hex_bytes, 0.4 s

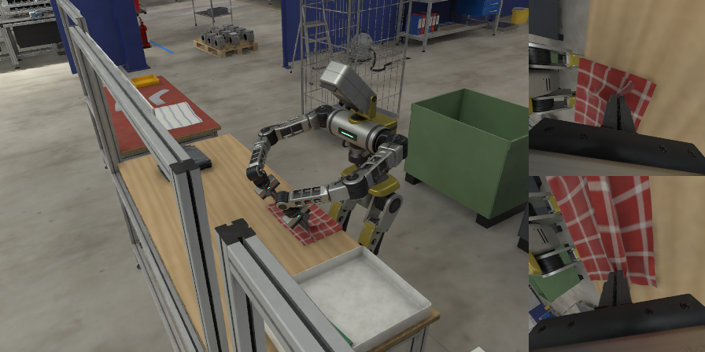R -3 1111 1656, 47 85 25, -75 53 -39, 3. L 116 1111 1426, 46 85 25, -74 53 -42, 3. Base. Camera 1977, -3 51 86, 100 6 0

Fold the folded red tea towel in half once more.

7F76667937A280B7F8F5B80367D78B7AD7E97CAF5D800800800
